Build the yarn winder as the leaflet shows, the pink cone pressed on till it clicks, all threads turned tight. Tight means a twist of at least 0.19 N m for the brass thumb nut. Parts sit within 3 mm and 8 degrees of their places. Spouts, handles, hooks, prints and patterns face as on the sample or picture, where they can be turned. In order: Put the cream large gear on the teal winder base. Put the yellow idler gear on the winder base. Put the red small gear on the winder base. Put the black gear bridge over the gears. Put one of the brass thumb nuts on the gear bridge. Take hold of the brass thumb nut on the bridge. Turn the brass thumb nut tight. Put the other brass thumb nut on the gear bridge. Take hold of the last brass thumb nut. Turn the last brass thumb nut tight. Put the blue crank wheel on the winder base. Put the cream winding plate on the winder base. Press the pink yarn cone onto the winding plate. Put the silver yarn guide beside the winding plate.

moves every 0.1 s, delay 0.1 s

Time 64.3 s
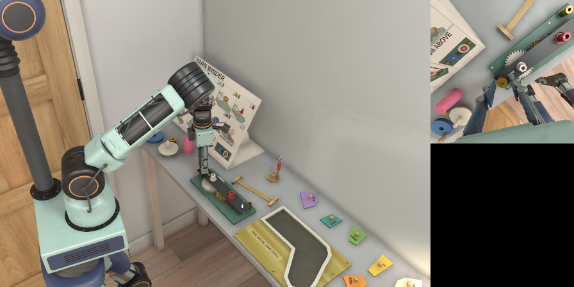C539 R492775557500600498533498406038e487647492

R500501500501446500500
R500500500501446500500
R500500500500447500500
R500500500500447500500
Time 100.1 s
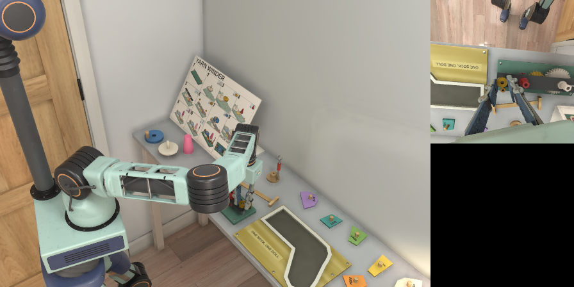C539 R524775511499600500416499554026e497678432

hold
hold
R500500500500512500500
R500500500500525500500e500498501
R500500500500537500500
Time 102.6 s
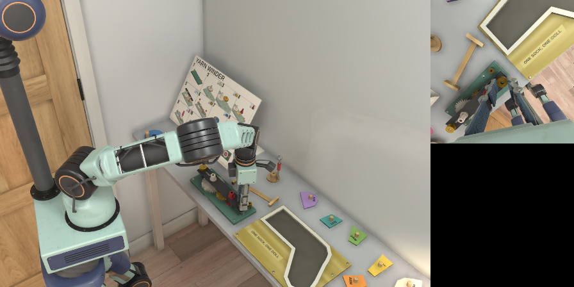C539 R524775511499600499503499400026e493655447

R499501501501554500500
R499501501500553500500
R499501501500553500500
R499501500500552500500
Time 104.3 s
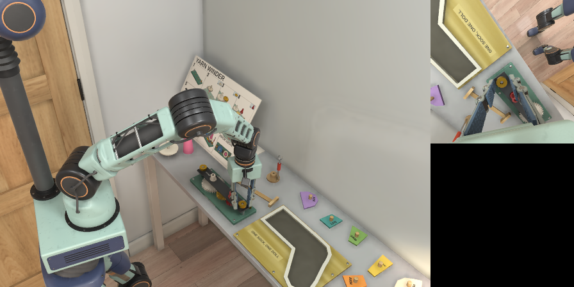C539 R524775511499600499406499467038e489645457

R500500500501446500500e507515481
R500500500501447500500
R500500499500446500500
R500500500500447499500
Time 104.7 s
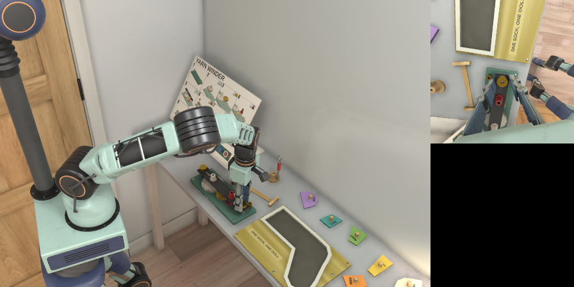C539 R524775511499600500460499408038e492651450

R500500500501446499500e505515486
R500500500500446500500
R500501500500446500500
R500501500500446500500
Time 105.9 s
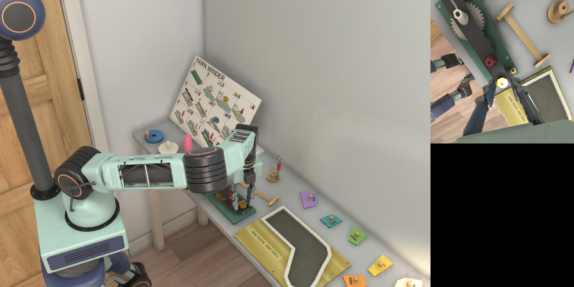C539 R524775511499600500589501546038e496668437

R500500500500448500500e502512495
R500500500500447500500
R500501500500446500500
R500500500500447500500e501510495
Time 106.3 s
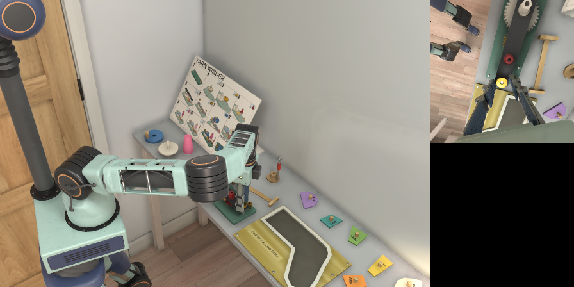C539 R524775511499600499527501596038e497673435

R500500500501446500500
R500500500500446500500
R500500500500448499500
R500500500500458499500e501508498
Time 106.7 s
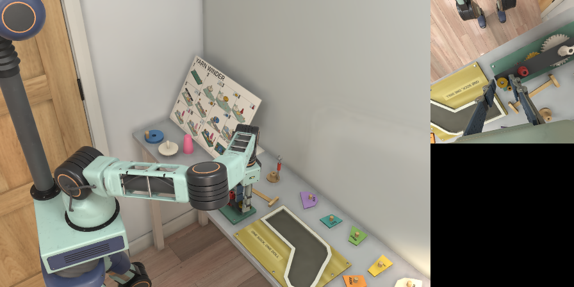C539 R524775511499600500448500586038e497676433

R500500499500470500500
R500501500500484500500
R500500501500494500500
hold
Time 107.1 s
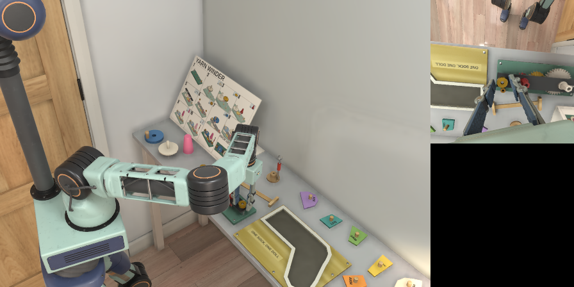C539 R524775512499600500415500553038e497679432

R500500500500501500480
hold
hold
hold
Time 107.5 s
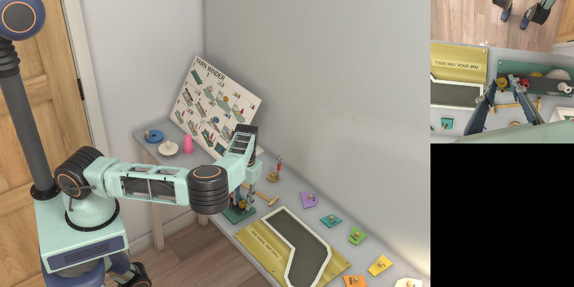C539 R524775512499600500415500552030e497679433

hold
hold
hold
hold
R499500500500511500500
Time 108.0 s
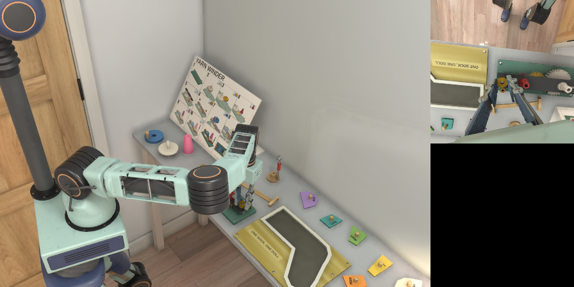C539 R524775512499600500415500552025e497679432

R499500500500523500500
R499500500500536501500e500496502
R499500500500547501500
R499500500500551501500e499493502
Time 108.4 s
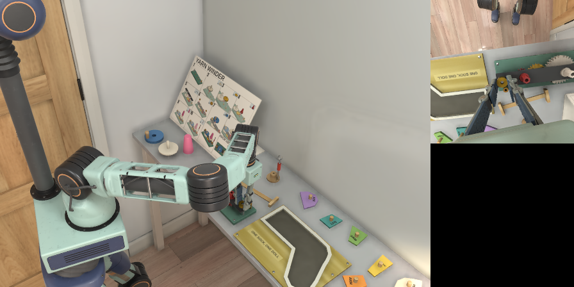C539 R524775512499600500436500577025e497677433

R499500500500553501500
R499500501500552501500e499494502
R499500501500553501500
R499500501500553501500
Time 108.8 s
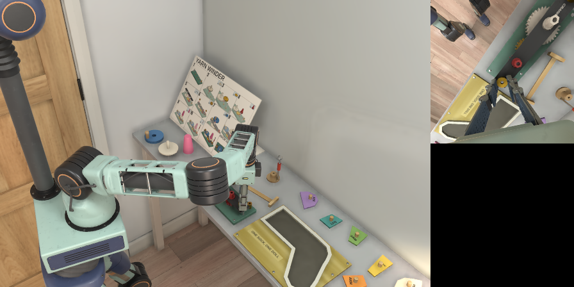C539 R524775511500600499511501599025e497674434

R499500501500553501500e499492503
R499500501501552501500
R499500501501552501500
R499500501500554501500e498490505
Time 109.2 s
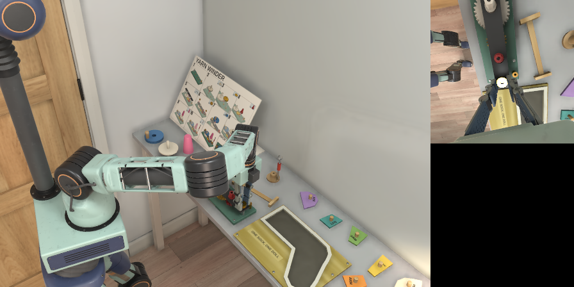C539 R524775511499600499579501562025e496669436

R499500501500553501500
R499500501500553501500e498490505
R499500502500553501500
R500500501500552501500
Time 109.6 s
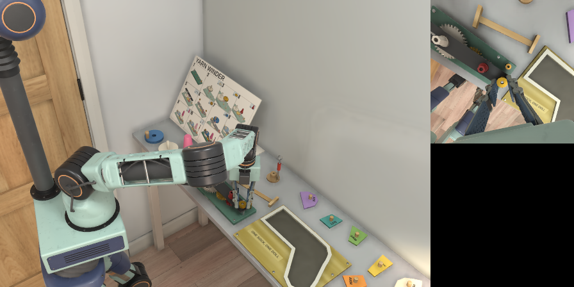C539 R524775511499600499599501485025e496665439

R500500501500553501500e498490507
R500500501500552501500
R500500501501553501500
R500500501501552501500e497489509
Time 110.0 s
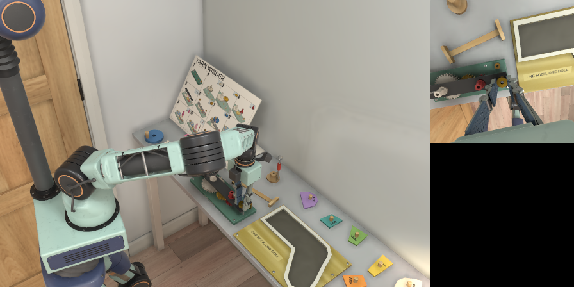C539 R524775511499600499558500419025e494659443

R500500501500553501500
R500500501501552501500e496490510
R500500501501550501500
R500500501500541500500
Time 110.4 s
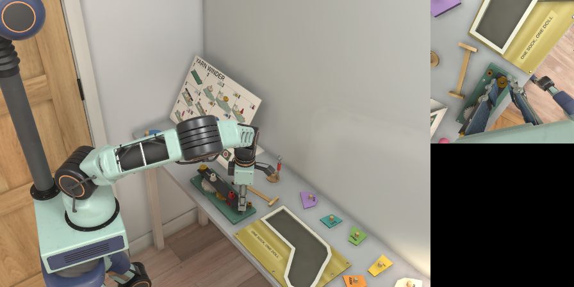C539 R524775511499600499482499402025e493653448

R500500501500530500513
R500500501501515500500e500499500
R500500500500505500500
hold
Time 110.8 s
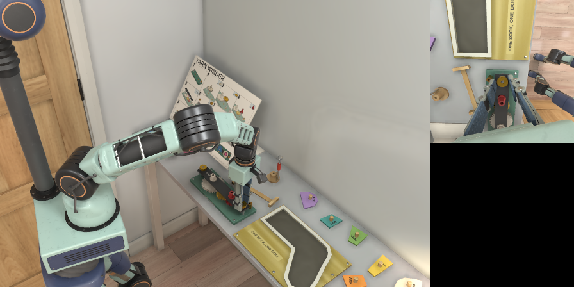C539 R524775511499600500440499420038e491650451

hold
hold
R500500499500489500500
R500500499500476500500
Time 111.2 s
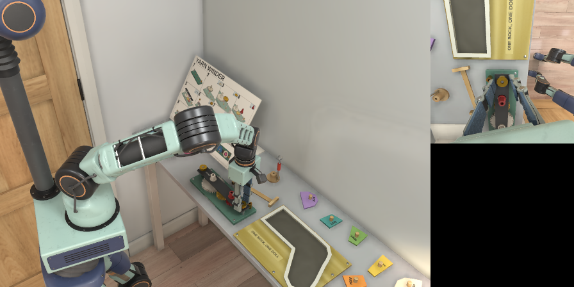C539 R524775511499600499439499421038e492650451

R500500500500463500500
R501500500500453500500
R500501500500449500500
R500500500501448500500e504515486
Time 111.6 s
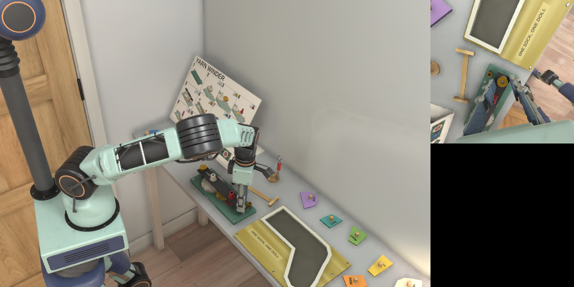C539 R524775511499600499488499401038e493654448

R500500500501448500500
R500500499500447499500
R500500500500447499500e504514490
R500500500500448500500
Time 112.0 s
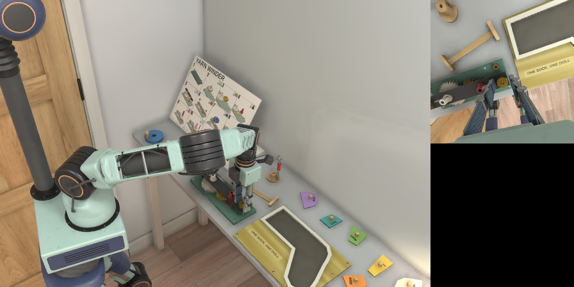C539 R524775511499600499562500422038e494660443

R500501500500447500500
R500500500501448500500
R500500500501448500500e502513492
R500500500500448500500
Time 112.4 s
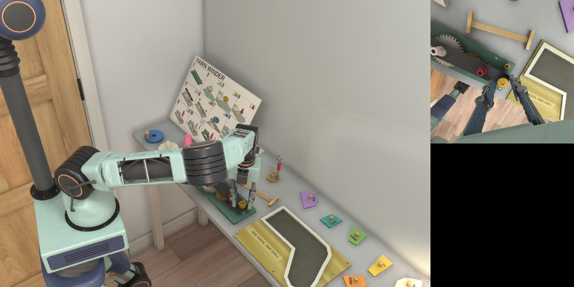C539 R524775511499600500600501490038e496665439

R500500501500448499500
R500500500500447499500e502512494
R500500499500448500500
R500501500500447500500
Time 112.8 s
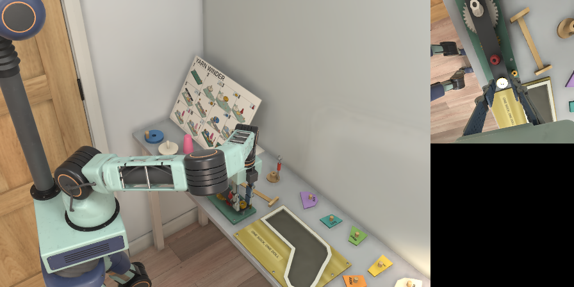C539 R524775511499600500577501564038e497670436

R500500500500448500500
R500500500500448500500e501510495
R500500500500448500500
R500500500500448500500
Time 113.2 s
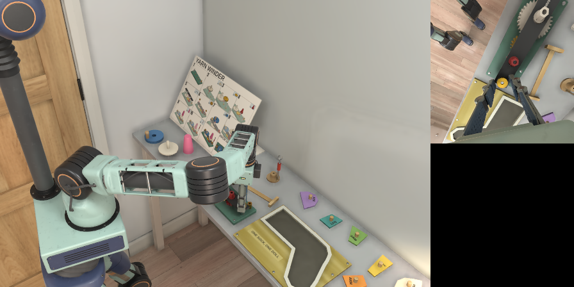C539 R524775511499600500507500600038e497674434

R500500500500447500500e501509496
R500500500501450500500
R500500500500460499500
R500501500500471499500
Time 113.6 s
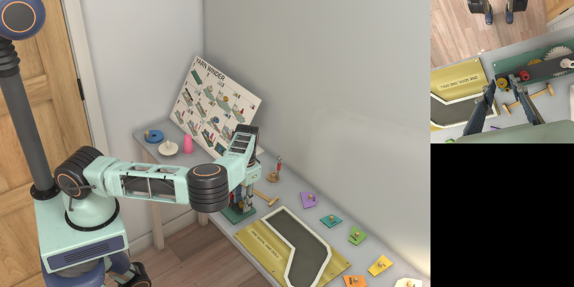C539 R524775512499600500434499575038e497678433

R500500500500484500500
R500500500
hold
R500500500500501500480
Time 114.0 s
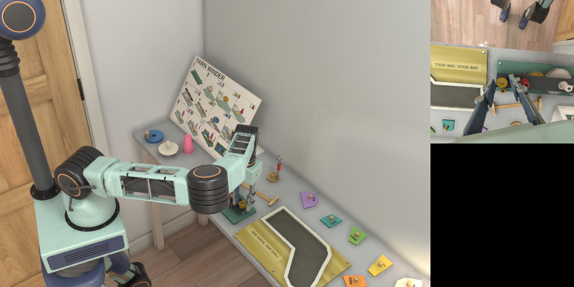C539 R524775512499600500416499554038e497678433

R500500500
R500500500500500500500
hold
hold
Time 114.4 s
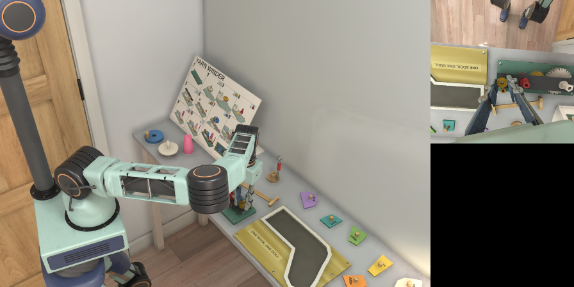C539 R524775511499600500416499555025e497678433

hold
hold
hold
R499500500500511500500e500502500
R499500500500524500500
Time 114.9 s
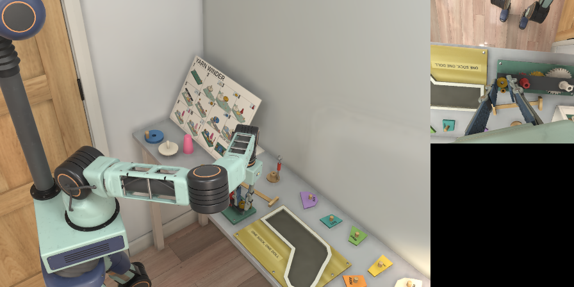C539 R524775511499600500416500555025e497678433

R499500501500537501504
R499500501500548501500e500494503
R499500501500553501500
R499500501500554501500e500494504
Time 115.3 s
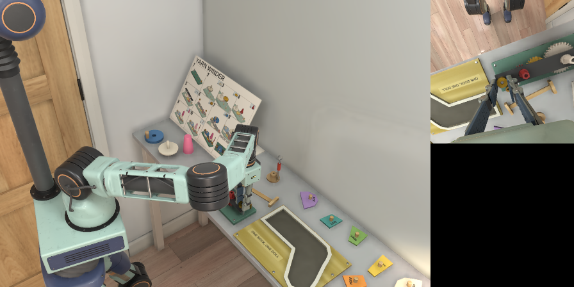C539 R524775511499600500455500589025e497677433

R499500501500552501500
R499500501500554501500
R499500501500554501500e499493503
R499500501500552501500
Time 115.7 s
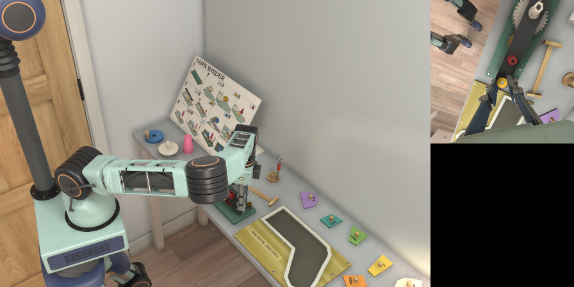C539 R524776511500600499535501594025e497672435

R499500501500552501500
R499500501501554501500e499492504
R499500501501553501500
R499500501501552501500
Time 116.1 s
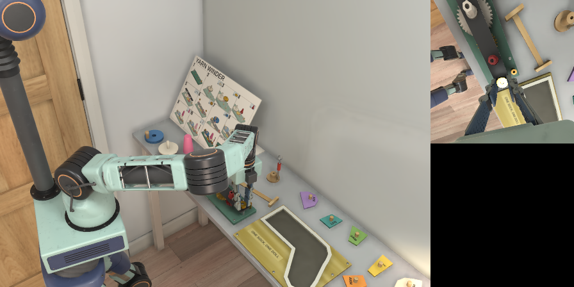C539 R524776511500600499592501540025e496669437

R499500501500553501500e498490506
R499500501500553501500
R499500501500553501500
R499500501501552501500e498491506
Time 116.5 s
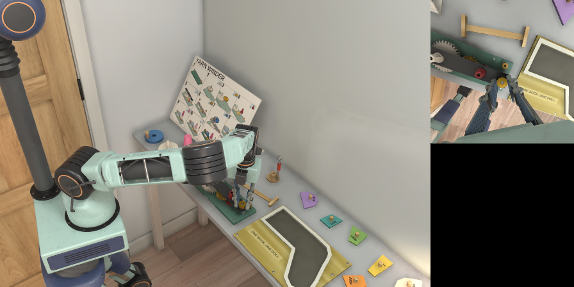C539 R524776511500600499592500461025e495663440

R499500501501552501500
R499500501501553501500
R499500501501554501500e497489509
R499500501501552501500
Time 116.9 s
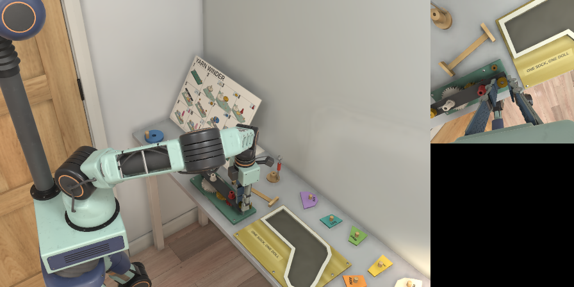C539 R524776511500600499535499406025e494658444

R499500501501554501500
R499500501501551501500
R499500501501542501500e497492507
R499500501501530500513
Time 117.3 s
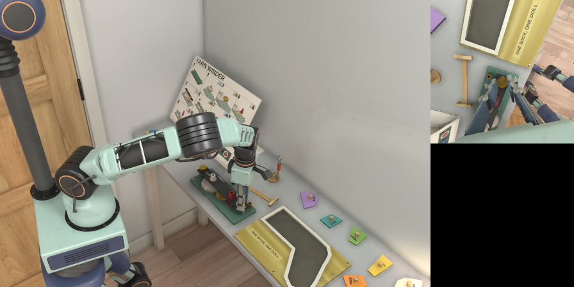C539 R524776511499600499458499409025e492652449

R499500501501515500500
hold
hold
hold
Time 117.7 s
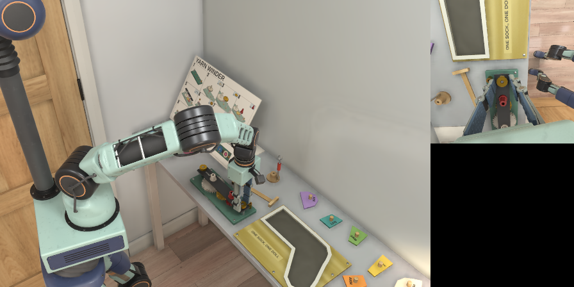C539 R524776511499600499434499425038e492650451

hold
R500500500500490500500
R500500500500477500500
R501500499500463500500
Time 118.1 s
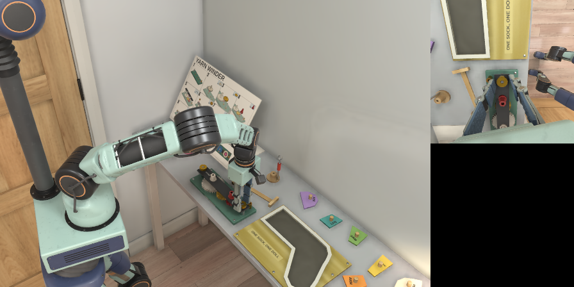C539 R524776511499600500439499421038e492651450

R501501499500453500500e505515487
R500501500500449500500
R500500500500448499500
R500499500500449499500
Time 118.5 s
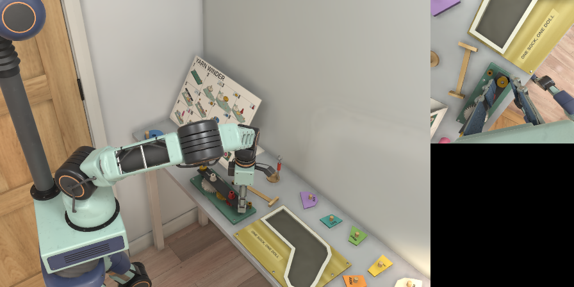C539 R524776511499600500501500400038e494656446

R500500500500448500500e504515489
R500501500500448500500
R500501500500448500500
R500500500500448500500
